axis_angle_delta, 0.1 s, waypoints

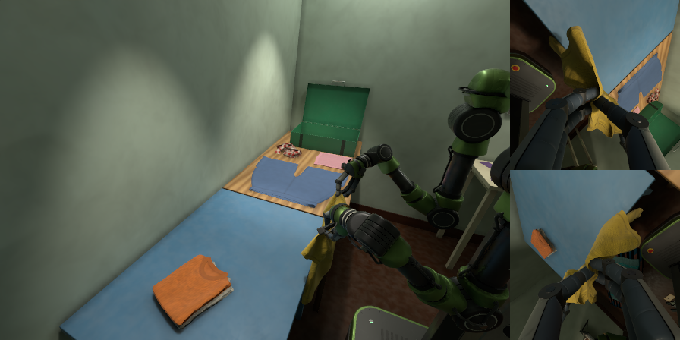R 439 -83 223, 29 49 -82, -67 -51 -54, 0, tips 0 -8 146, 12 1 146, -12 4 148. L 445 159 222, 28 -50 -82, 65 -53 55, 0, tips 0 5 146, 12 -4 147, -12 -4 147. Base. Camera 421 809 742, 37 -81 -46, -90 -43 2

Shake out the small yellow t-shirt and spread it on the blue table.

right position: 0.9 0.4 -6.0; rotation: -0.79 0.57 -0.22 6.8; thumb: 0.0 2.9 -1.8; index: 0.0 -2.2 -1.3; middle: 0.0 -2.4 -1.3
left position: 0.9 0.4 -6.0; rotation: 0.78 0.58 0.21 7.2; thumb: 0.0 -2.9 -1.8; index: 0.0 2.2 -1.3; middle: 0.0 2.3 -1.4
base: 0.0 0.0 0.0
